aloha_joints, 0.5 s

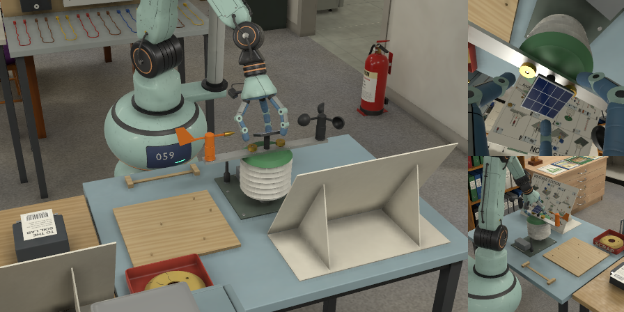R joints -28 2 127 -37 25 -31, 406 169 215, 43 2 -90, 0 100 2, 95, tips 0 -55 146, 48 27 146, -48 28 146. Torso joints 260. Base. Camera 1753 -447 979, -81 32 -49, 37 93 0
[-0.495, 0.035, 2.211, -0.641, 0.428, -0.545, 0.67, 0.000, -0.055, 0.146, 0.048, 0.027, 0.146, -0.048, 0.028, 0.146, 0.260, 0.000, 0.000, 0.000]

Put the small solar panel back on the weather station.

[-0.567, -0.169, 2.175, -0.478, 0.665, -0.689, 0.67, 0.000, -0.055, 0.146, 0.049, 0.028, 0.146, -0.048, 0.027, 0.146, 0.260, 0.000, 0.000, 0.000]
